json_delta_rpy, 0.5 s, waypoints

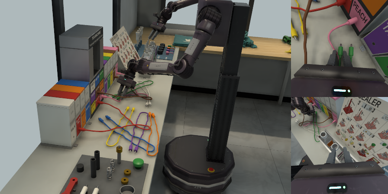R 442 -301 1014, 43 51 -74, 76 -64 0, 24. L 550 262 786, 30 48 -82, 86 -52 1, 21. Base. Camera 197 1941 1620, 11 -89 -44, -99 -14 5

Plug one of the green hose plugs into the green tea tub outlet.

{"right": {"position": {"x": 0.3, "y": 0.0, "z": -0.1}}, "left": {"position": {"x": -1.5, "y": -1.3, "z": 4.3}, "rotation": {"roll": 0.7, "pitch": 0.2, "yaw": -0.2}, "grip": 0.00}, "base": {"forward": -0.1, "left": 0.0, "turn_left": 0.0}}
